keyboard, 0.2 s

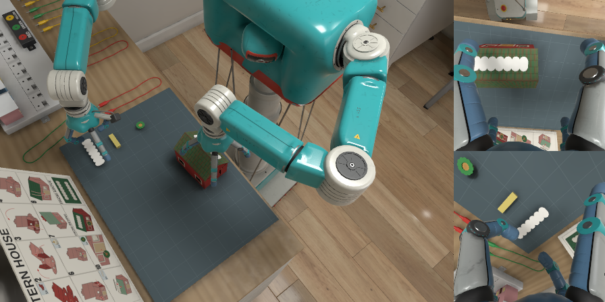R -334 901 517, -2 100 -2, -79 -3 -61, 40, tips 0 -27 111, 92 0 112, 0 26 111, -96 0 109. L 3 861 446, 0 100 -1, 100 0 -2, 126, tips 0 83 117, 83 0 117, 0 -83 117, -82 0 117. Base. Camera 1017, 3 88 47, 100 -4 0

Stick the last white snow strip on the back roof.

R> a13 f33 s2 i1 l1 x1 L> a22 f12 w25
